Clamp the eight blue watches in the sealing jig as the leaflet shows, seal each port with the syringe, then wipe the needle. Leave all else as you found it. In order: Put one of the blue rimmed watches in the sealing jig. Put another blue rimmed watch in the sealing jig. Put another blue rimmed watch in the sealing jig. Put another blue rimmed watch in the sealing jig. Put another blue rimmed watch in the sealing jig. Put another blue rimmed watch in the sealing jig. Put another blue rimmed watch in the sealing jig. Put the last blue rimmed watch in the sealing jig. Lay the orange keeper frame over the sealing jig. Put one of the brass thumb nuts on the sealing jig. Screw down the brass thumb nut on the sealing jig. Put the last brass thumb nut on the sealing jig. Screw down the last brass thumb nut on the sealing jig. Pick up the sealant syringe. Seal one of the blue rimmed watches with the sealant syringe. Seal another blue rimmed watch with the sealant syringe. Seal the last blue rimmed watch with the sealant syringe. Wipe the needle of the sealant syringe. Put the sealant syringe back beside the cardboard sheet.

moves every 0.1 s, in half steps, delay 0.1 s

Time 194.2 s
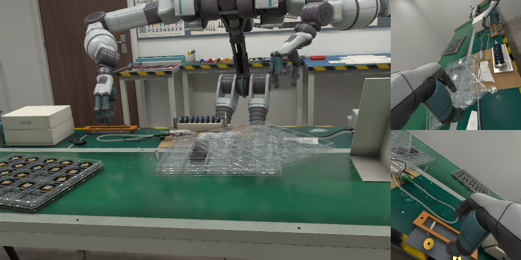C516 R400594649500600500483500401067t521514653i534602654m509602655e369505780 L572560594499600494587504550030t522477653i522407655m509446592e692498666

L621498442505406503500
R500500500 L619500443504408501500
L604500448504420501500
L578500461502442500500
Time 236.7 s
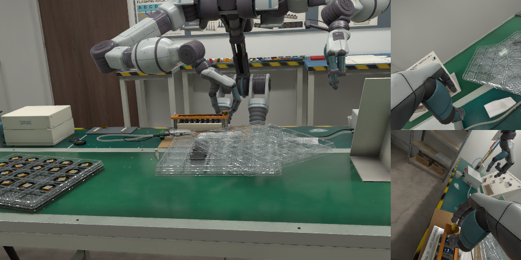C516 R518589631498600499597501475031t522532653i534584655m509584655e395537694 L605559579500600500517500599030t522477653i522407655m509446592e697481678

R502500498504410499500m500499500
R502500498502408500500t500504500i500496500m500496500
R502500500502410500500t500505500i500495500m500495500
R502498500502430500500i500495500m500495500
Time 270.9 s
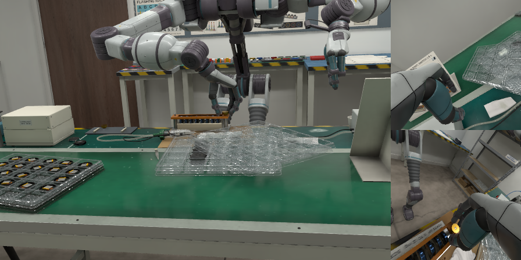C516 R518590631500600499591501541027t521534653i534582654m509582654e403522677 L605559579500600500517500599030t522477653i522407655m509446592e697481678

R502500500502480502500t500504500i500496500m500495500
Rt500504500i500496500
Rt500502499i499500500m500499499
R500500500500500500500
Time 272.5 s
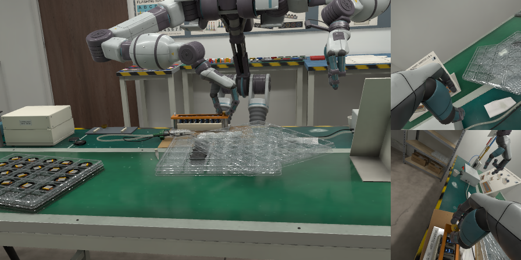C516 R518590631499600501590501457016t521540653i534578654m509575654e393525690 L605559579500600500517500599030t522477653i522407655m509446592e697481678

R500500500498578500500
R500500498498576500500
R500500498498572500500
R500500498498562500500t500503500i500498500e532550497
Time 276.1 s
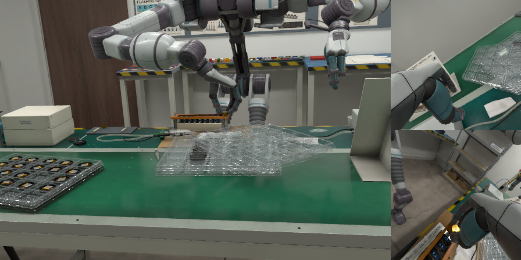C516 R518590631500600500599500513017t520540653i534576654m509578654e398522682 L605559579500600500517500599030t522477653i522407655m509446592e697481678

R502500500500500500500
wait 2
Rt503507498i499498499m500498499
Rt503513497i499495499m500495498
Rt503517495i499493498m500493497
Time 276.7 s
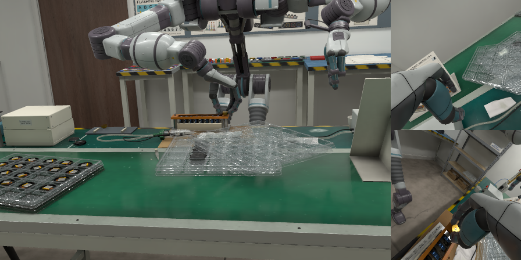C516 R518590631499600500599501512016t521540653i534576654m509578654e398522682 L605559579500600500517500599030t522477653i522407655m509446592e697481678

hold
hold
R502500502500514500500
R502500502500530500500e485492515
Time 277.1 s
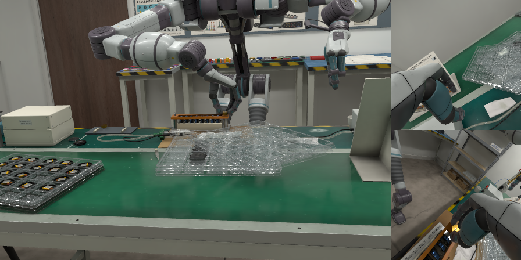C516 R518590631499600500599501512014t521541653i534575654m509577653e398522682 L605559579500600500517500599030t522477653i522407655m509446592e697481678

R500500502500540500500t503516495m499494498
R502500502500542498500
R502500502500540498500
R502498500500536498500
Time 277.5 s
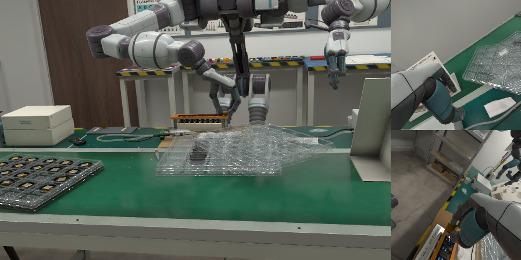C516 R518590631499600500599501484014t521541652i534575654m508577653e394521686 L605559579500600500517500599030t522477653i522407655m509446592e697481678

R502498500500522500500
hold
R502500500498502500500
hold
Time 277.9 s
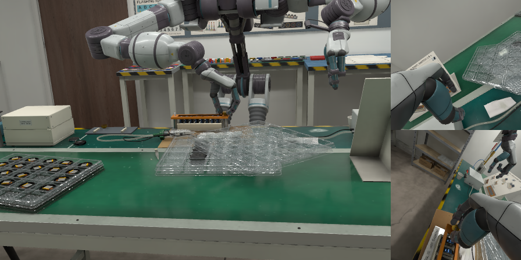C516 R518590631499600501596501471014t520541652i534575654m508577654e393522688 L605559579500600500517500599030t522477653i522407655m509446592e697481678

hold
R502500500500518498500e497502505
R502500500500534500500
R502500500500542500500
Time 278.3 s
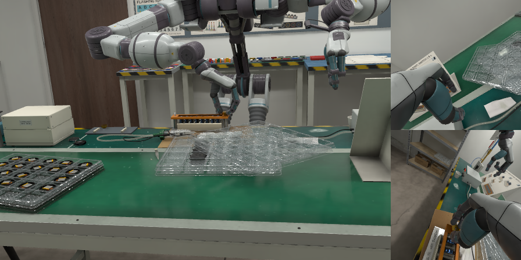C516 R518590631500600500593501463014t520541652i534575654m508577654e393522689 L605560579500600500517500599030t522477653i522407655m509446592e697481678

R502500500500542500500t505515496i498493498
R502500500498528498500
hold
R502500498
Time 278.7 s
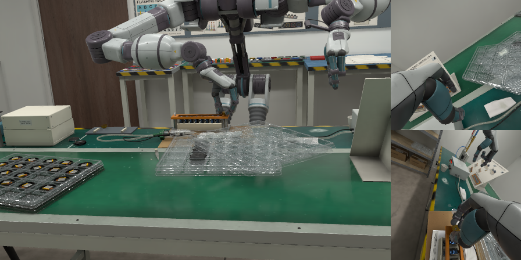C516 R518590631500600500582500443014t520541653i533575654m508577654e392527692 L605559579500600500517500599030t522477653i522407655m509446592e697481678

hold
R502500498500504500500
R502500498500518500500
R502500498500534500500
R502500498500542500500
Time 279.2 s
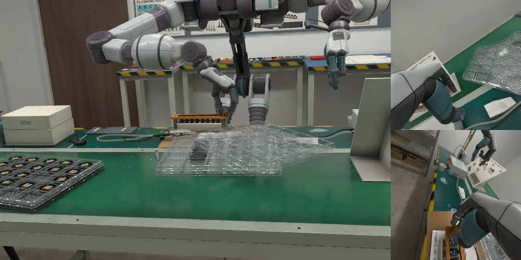C516 R518590631500600500579500439014t520541653i533575654m508577654e392528692 L605559579500600500517500599030t522477653i522407655m509446592e697481678

R502500498500542500500
R502500498498528500500t506516495e510520500
hold
hold
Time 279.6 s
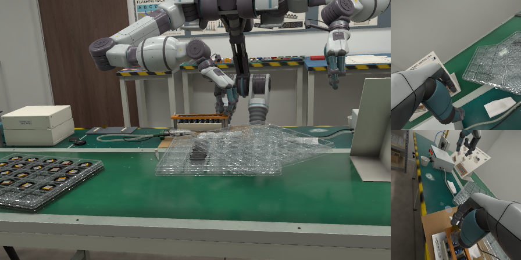C516 R518590631500600501561500421014t519541653i533575654m508577654e394535694 L605559579500600500517500599030t522477653i522407655m509446592e697481678

hold
R499500496500506500500t504508498i499497499m500497499
R497500495500510500500t500499500i500499500m500499500
R497500495500498502500i500501500m500501500
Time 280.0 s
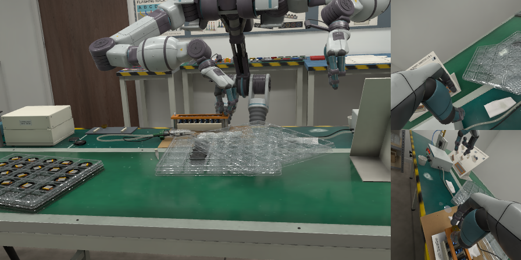C516 R518590631500600500558500419015t519540653i533575654m508577654e395535694 L605559579500600500517500599030t522477653i522407655m509446592e697481678

R497500496500480502500
R497502496500456500500t501500500i500502500m500501500
R498502498500436500500t501500500m500502500
R498500498500428500500t500495500i500505500m500505500
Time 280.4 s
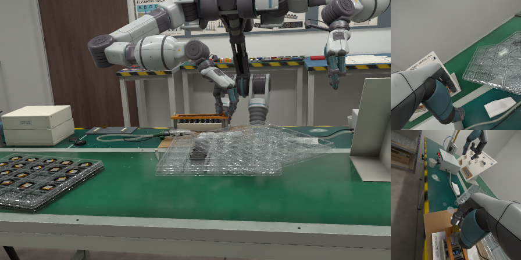C516 R518590631499600500574501433018t519538653i534577654m508578654e393531693 L605559579500600500517500599030t522477653i522407655m509446592e697481678

R500500498500426500500t501493500i500507500m500506500
R499500496502426498500t502494500e509436457
R499498496502426498500t502497500
R497498496502424500500m501500500
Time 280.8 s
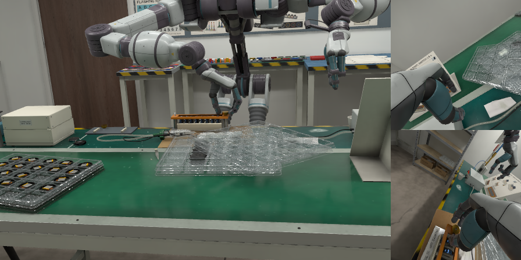C516 R518590631499600499598501480031t521532653i534584654m508584654e393519687 L605559579500600500517500599030t522477653i522407655m509446592e697481678

R500500500502418500500
R499498496500416500500t500503500i500499500m501499500e550504447
R502500498502418502500t500505500i500496500m500496500
R502500498502430502500i500492500
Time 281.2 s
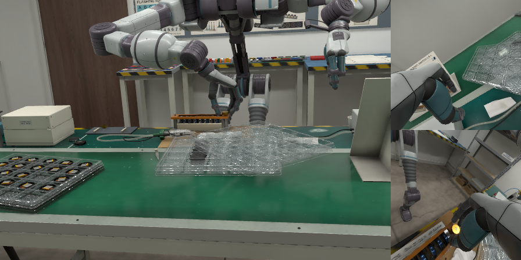C516 R518590631500600499593500536030t521533653i534583654m509584654e400518678 L605559579500600500517500599030t522477653i522407655m509446592e697481678

R502500500502456502500t500504500i500497500m500496500e534498466
R500500500500480502500t500503500i500496500m500496500
Rt500498500i500497500m500496500
Rt500499500i500499500m500499500
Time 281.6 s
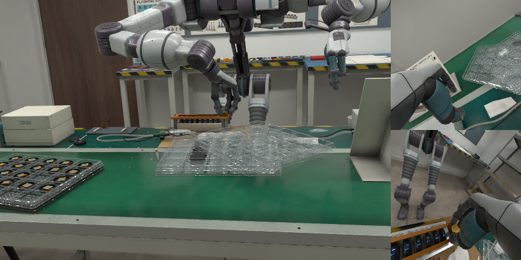C516 R518590631500600499580501560020t521537653i534578654m509578654e407518671 L605559579500600500517500599030t522477653i522407655m509446592e697481678

Rt500503499i500501500
Rt501506499i499500500
R500498498500504500500m500499500
R500498500500522500500t500505499
R500500500500538500500i500498499m500498499
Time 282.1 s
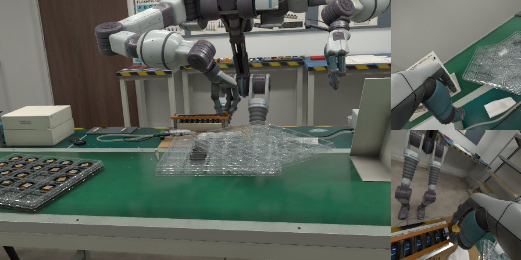C516 R518590630499600499581501559019t522538653i533578655m509578654e407518671 L605560579500600500517500599030t522477653i522407655m509446592e697481678

R500500500500548498500t500505499i500497499e466496532
R500500500500552498500
R502498500500550498500
R502498500500542498500t503505500
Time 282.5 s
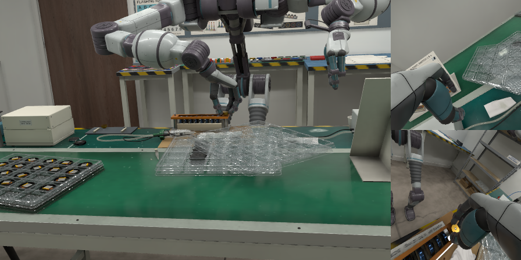C516 R518590630499600500595501531018t520539653i533577654m509578654e401517676 L605559579500600500517500599030t522477653i522407655m509446592e697481678

R500500502500524498500
R500500502t503503499i500499500
Rt502503499
hold
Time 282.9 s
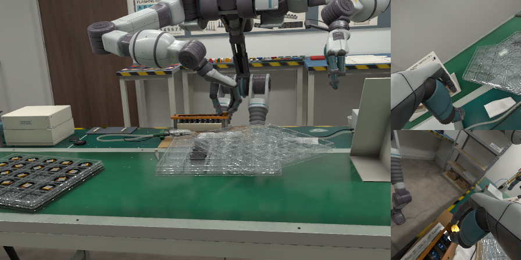C516 R518590630500600500599500512017t521539653i534577654m509577653e398517680 L605559579500600500517500599030t522477653i522407655m509446592e697481678

Rt502506499i499498500m500498500
Rt502511498i499495499m499496500
Rt503516496i499493498m499494498
Rt503517495i499492498m499494498
hold
Rt503517495i499492498m500494498
hold
R502502500500504500500
R502502500500518500500i498492497e493490506
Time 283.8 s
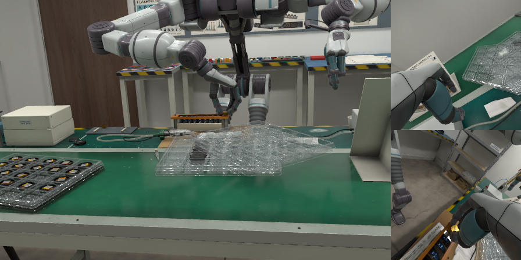C516 R518590630500600500599500512014t521540653i534575655m508574653e397517680 L605559579500600500517500599030t522477653i522407655m509446592e697481678

R502502500500532500500
R500502500500540500500
R500502500500542500500
R502502498500540500500
